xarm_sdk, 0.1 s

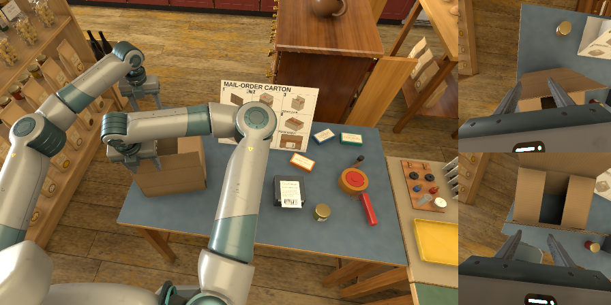R 514 -7 280, 17 2 -99, 10 -99 0, 70. L 757 16 283, 0 0 -100, 10 -99 0, 70. Base. Camera 53 -287 1029, 57 0 -82, -2 -100 -2
right.set_servo_cartesian([513.6, -7.5, 280.5, -179.8, -9.9, 6.0])
right.set_gripper_position(464)
left.set_servo_cartesian([757.1, 15.7, 283.0, -179.7, 0.1, 5.9])
left.set_gripper_position(465)
base.move(0.0, 0.0, 0.0)

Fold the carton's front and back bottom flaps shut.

right.set_servo_cartesian([516.0, -9.6, 280.6, -180.2, -10.0, 6.5])
right.set_gripper_position(397)
left.set_servo_cartesian([749.8, 16.3, 282.9, -179.7, 0.2, 6.4])
left.set_gripper_position(399)
base.move(-0.1, -0.1, 0.0)
